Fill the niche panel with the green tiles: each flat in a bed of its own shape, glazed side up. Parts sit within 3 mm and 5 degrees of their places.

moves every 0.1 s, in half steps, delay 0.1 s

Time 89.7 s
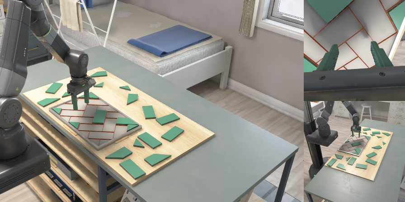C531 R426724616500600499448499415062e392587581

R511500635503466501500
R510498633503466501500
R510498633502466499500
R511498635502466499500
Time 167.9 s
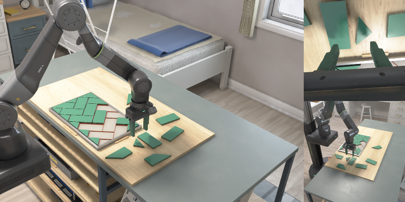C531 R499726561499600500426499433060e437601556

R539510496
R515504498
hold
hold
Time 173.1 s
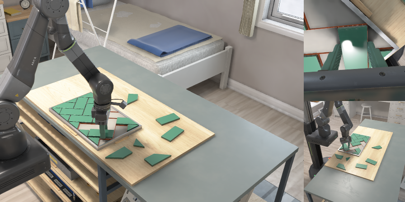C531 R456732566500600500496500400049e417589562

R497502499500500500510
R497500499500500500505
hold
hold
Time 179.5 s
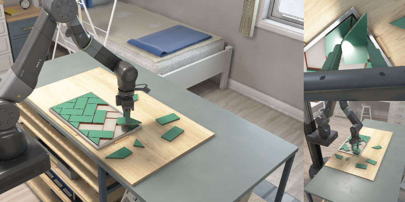C531 R476725588500600500514500401049e419594571

R444508588503526501500
R462508561503518501500
R475506537500510500500
R488504516
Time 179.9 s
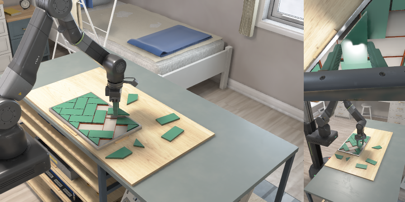C531 R465726605500600500498500400049e415595579

hold
hold
hold
hold
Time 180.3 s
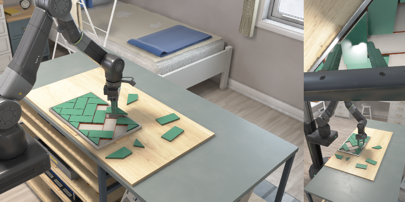C531 R464727606500600500497500400049e414595579

hold
hold
R501498497
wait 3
R499512498
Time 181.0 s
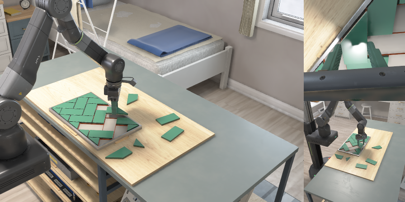C531 R465727606500600500497500400049e415595579

R499524498
R499524498
R497514499
R497506499502502499500
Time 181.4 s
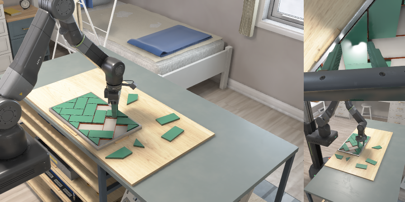C531 R465731606500600499497499400049e416597581

R499502498502502499510
R499500498500500500506
hold
hold
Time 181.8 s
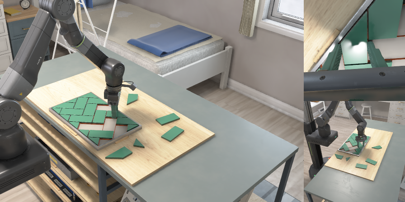C531 R465732606500600500496500400057e417598581

hold
hold
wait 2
R499486498
R502472499500500500507
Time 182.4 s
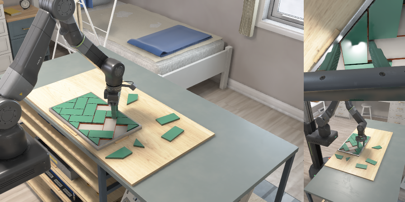C531 R465731606500600500496500400055e417597581

R513466499500496500500
R530468496500490500500
R562476495500480500500
R591484494500472500500
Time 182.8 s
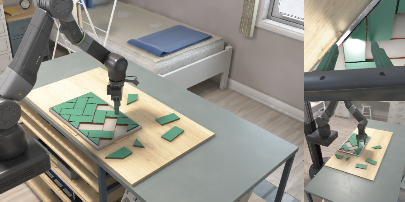C531 R472725605500600500504500400062e418596578

R617494490500466500500
R629498488500460500500
R634500488500458500500
R630502490502460499500
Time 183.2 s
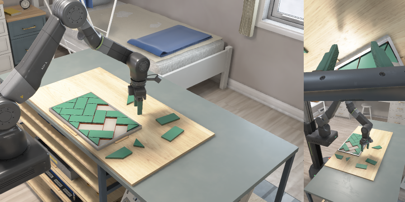C531 R498724604499600500532500405062e432606577

R620508491501464497500
R603514491499468498500
R573514495499476498500
R544512496502486499500
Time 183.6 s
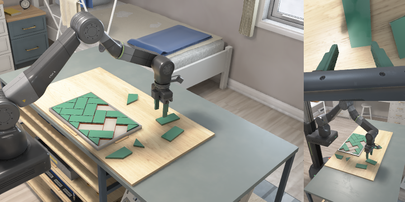C531 R520727602499600500553500415062e445620577

R518504499
R504500500499498498500
R498500501499500498500
hold
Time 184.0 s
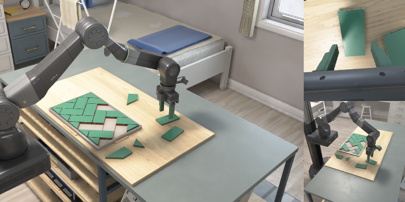C531 R523728602500600500555500417062e447622577

R497500499
R497514499
R498528501
R498534501
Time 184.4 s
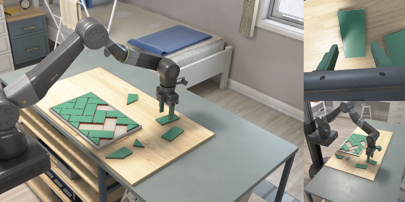C531 R523731602500600500555500416062e448624577

R498524501
R497516499
hold
R497500499
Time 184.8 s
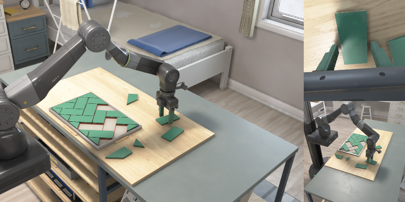C531 R523735602500600500555500416062e449626578

R497498499500500500482
hold
hold
hold
hold
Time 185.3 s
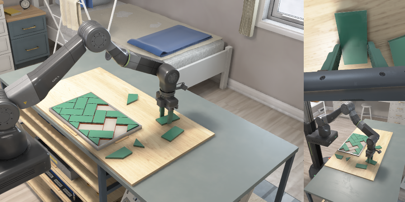C531 R523735602500600500555500416049e449626578

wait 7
R498480501
R496464500
R486454496500494500500
R473458493500488500500
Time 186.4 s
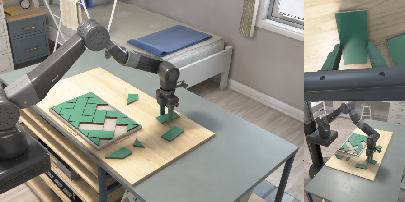C531 R523732602500600500555500416049e448624578

R451466487500480500500
R425478478500470500500
R400488470500458500500
R382494464500450500500
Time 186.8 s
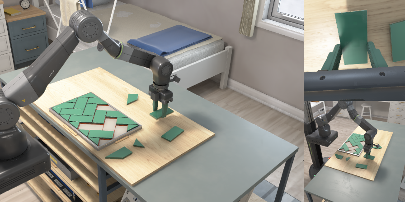C531 R511725598500600500570500428049e438609574

R374498462500446500500
R370498462500444500500
R370500462498444501500
R375502463498448501500
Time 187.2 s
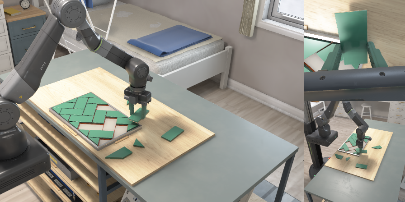C531 R484725590501600500592500461049e423596570

R393506467498454501500
R415508473501464502500
R443508482501476502500
R466506489500484500500
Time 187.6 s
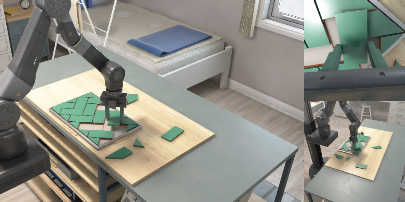C531 R463727584500600500600500491049e415590568

R483502494
hold
R497498499
hold
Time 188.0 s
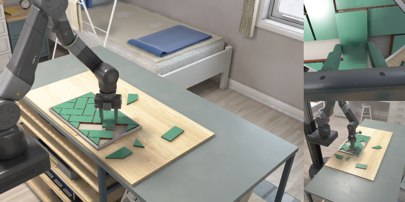C531 R460727583500600500600500496049e414590568

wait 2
R499512498
R499524498
R499522498
R500512500
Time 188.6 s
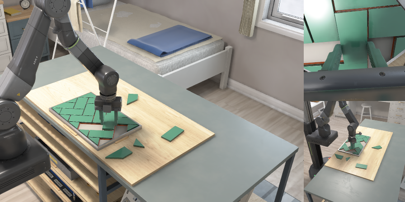C531 R460731583500600500600500496049e417592570

R497506499
R497504499500500500510
R499500498500500500505
hold
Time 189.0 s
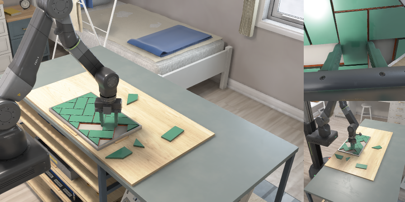C531 R460732583500600500600500496049e417592570

hold
hold
hold
R497486499
R499472498500498500491
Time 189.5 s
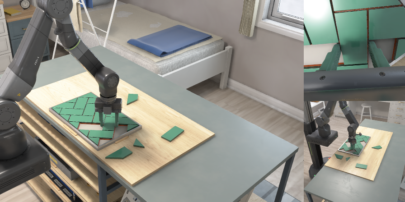C531 R460731583500600500600500496054e417592570

R508464491500494500500
R522466478500488500500
R542474460500476500500
R564484442500464500500
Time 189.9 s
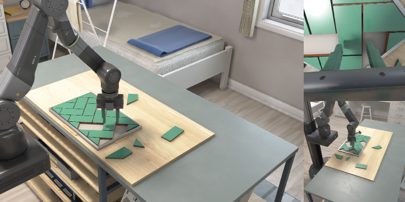C531 R465725579500600500600500506045e416589564

R582494425500454500500
R593502417500448500500
R586510421499450498500
R574514432499456498500
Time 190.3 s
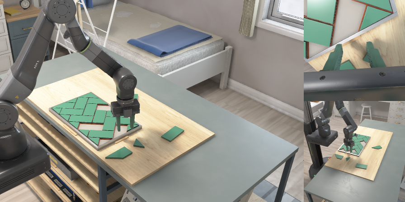C531 R484725562500600500592500540045e427593556

R551514452499470498500
R530512471499482498500
R512504489499492498500
hold
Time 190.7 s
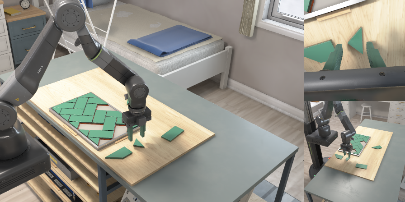C531 R491728555500600500584500554045e433597553

hold
R497500499500500500500
hold
hold
R498514501
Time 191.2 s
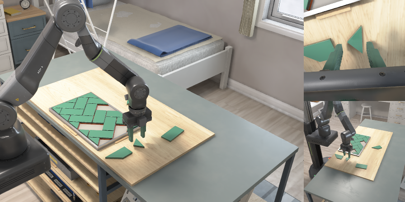C531 R492728555500600500584500554045e433597553

R498530501
R498532501
R497522499
R497510499
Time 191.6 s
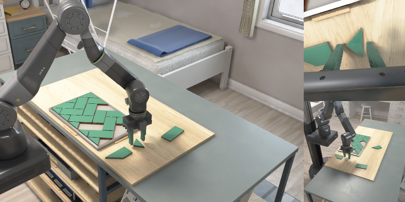C531 R492733555500600500584500554045e437600554

R497504499
R497502499
R497500499500500500482
hold
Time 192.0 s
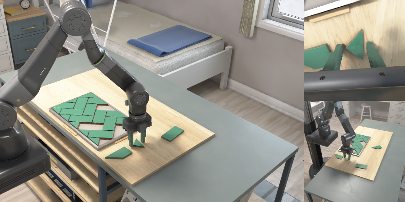C531 R492735555500600500584500554045e437601555

R498498501
hold
hold
hold
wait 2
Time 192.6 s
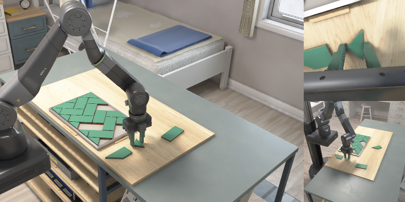C531 R492735555500600500584500554033e437601555

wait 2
R497482499
R497464499
R490456499500508500500
R482458501500518500500
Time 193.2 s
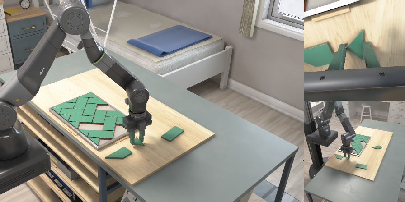C531 R492731555500600500584500554033e435599554

R467468503500534500500
R454478501500550500500
R443490501500562500500
R435496503500570500500
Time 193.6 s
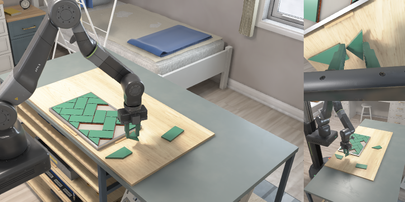C531 R484724555500600500596500527033e426592553

R430498503500574500500
R430498503500576500500
R432500502500576500500
R434502501500574500500
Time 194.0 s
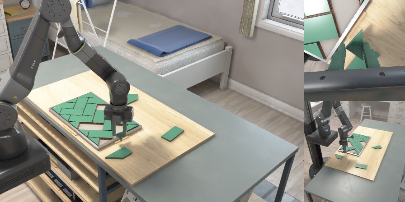C531 R470724556500600500596500473033e419587553

R438506501500568500500
R447508500501558502500
R463508500501542502500
R478508501500526500500
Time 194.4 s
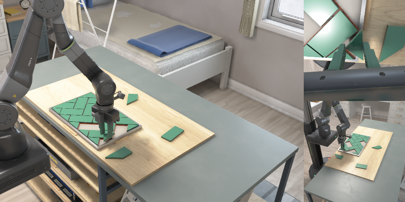C531 R459726556500600500577500436033e415586554

R488504500500512500500
R496500500
hold
hold
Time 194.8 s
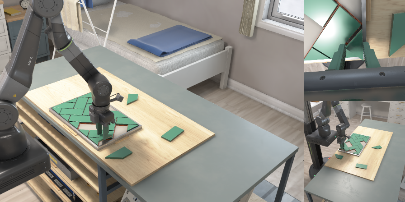C531 R456727556500600500568500427033e415585554

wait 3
R498500501
hold
R499500498
R499500498
hold
R498508501
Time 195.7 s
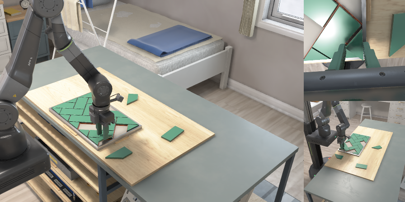C531 R456727556500600500568500427033e415586554

R497518499
R497518499
R497512499
R497506499
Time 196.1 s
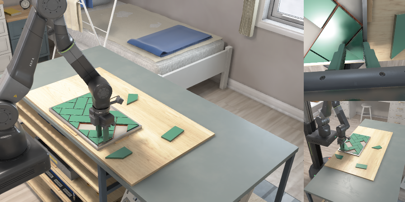C531 R456730556500600500568500427033e417587556

R497502499500500500510
R500500500500500500506
hold
hold
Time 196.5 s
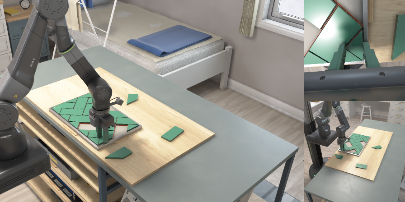C531 R456731556500600500568500427038e418588556

hold
hold
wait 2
R497488499
R499478498500500500523
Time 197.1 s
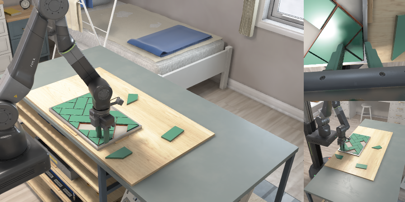C531 R456730556500600500568500427039e418587556

R508474491
R521476481
R543482462500498500500
R561492446
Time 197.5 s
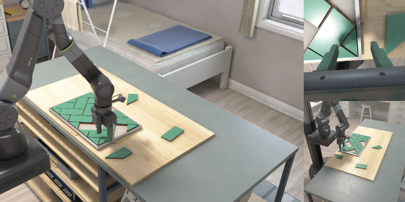C531 R461725552500600500569500427062e416586551

R571504438499496498500
R567510440499496498500
R548512456
R531510473
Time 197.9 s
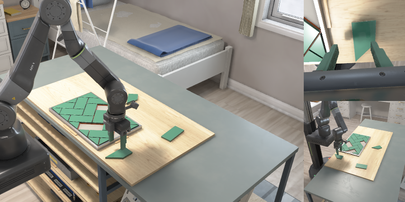C531 R474727541500600500570500429062e424589547

R514504488
hold
hold
hold
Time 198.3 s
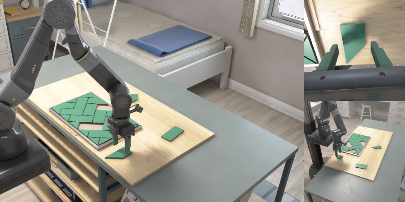C531 R477728539500600500570500429062e427591545

hold
R498514501
R498530501
R498532501
R498522501
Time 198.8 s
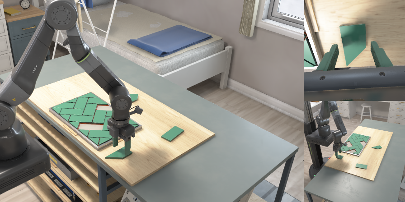C531 R477731539500600500570500429062e430593545

R498512501
R497506499
R497502499
hold
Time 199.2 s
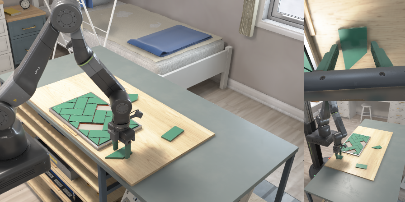C531 R477735539500600500570500429062e433595546

R498498501500498500483
hold
hold
hold
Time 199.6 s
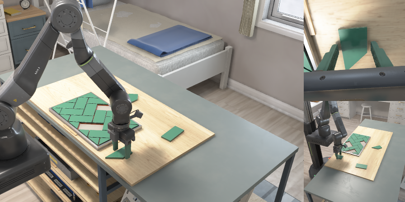C531 R477735539500600500571500430056e433595546

hold
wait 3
R497482499
R497466502
R495456512500494500500
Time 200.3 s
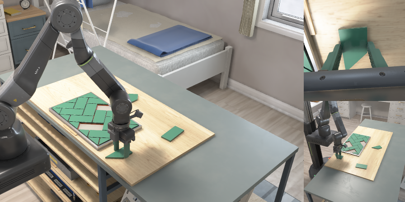C531 R477733539500600500571500429049e430593546

R496458525500484500500
R494468550500470500500
R491480577500456500500
R489492601500442500500
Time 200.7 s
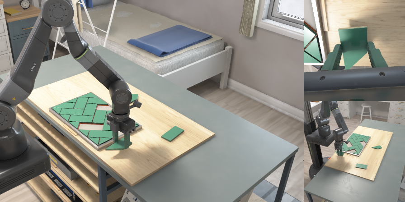C531 R476726545500600500579500438049e425590548

R489498613502436499500
R487504606502440499500
R488508588500448500500
R493510560501464502500
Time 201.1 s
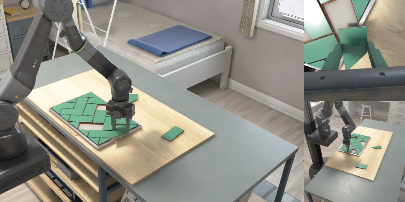C531 R474725567500600500597499477049e422590559

R495508535501478502500
R497504515502490499500
R499500505
hold
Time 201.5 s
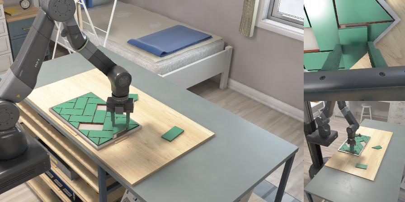C531 R473727576500600500600500497049e422592564

hold
R497508499
R497516499
R499518498
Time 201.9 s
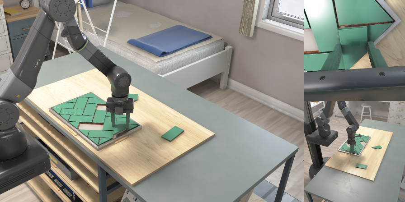C531 R473729576500600500600500496049e423593565

R499510498
R497506499
R497502499500500500510
R497500499500500500505
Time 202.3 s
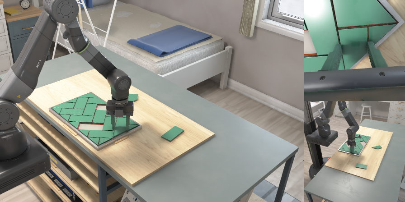C531 R473731576500600500600500496049e424594565

hold
hold
R500498500
hold
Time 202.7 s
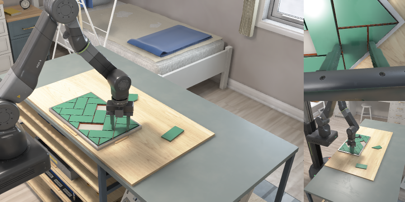C531 R473731576500600500600500496054e424594565

hold
hold
R497488499
R499476498500500500508
R511470498500504500500
